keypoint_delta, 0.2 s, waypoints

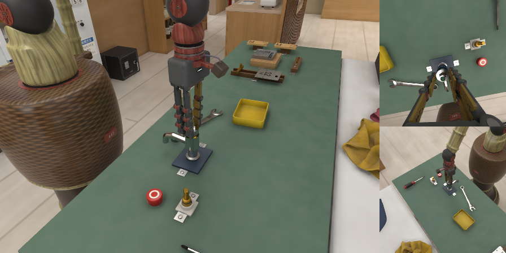R -9 362 526, -1 100 0, -61 0 -79, 35. Camera 1302, -2 58 82, 100 4 0

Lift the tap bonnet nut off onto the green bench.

R500482501494499488508499509
